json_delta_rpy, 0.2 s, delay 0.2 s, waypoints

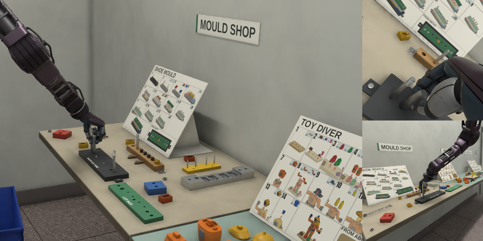R 429 -196 66, 2 6 -100, 100 3 2, 6, tips 12 30 105, 21 49 106, 5 47 105, -8 34 51, -18 34 46. Base. Camera -64 -1752 594, 45 85 -27, 89 -46 4

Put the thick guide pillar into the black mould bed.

{"arm": {"position": {"x": 0.0, "y": -0.2, "z": 0.1}, "rotation": {"roll": -0.2, "pitch": 0.5, "yaw": -0.1}, "grip": 0.25, "thumb": {"thumb_x": 0.9, "thumb_y": -8.6, "thumb_z": -1.0}, "index": {"index_x": 0.2, "index_y": 8.5, "index_z": -0.8}, "middle": {"middle_x": 0.0, "middle_y": 10.8, "middle_z": 0.0}, "ring": {"ring_x": -0.1, "ring_y": -0.8, "ring_z": 0.7}, "little": {"little_x": 0.0, "little_y": 0.0, "little_z": 1.0}}}
